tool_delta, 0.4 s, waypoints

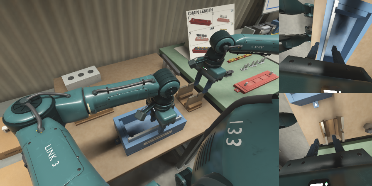R 280 434 457, 0 100 0, -44 0 90, 44. L 74 464 282, 0 100 0, -44 0 90, 44. Base. Camera 572, 1 72 69, 100 -2 0

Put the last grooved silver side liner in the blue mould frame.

R500500500 L539557448500500500500 B500500500
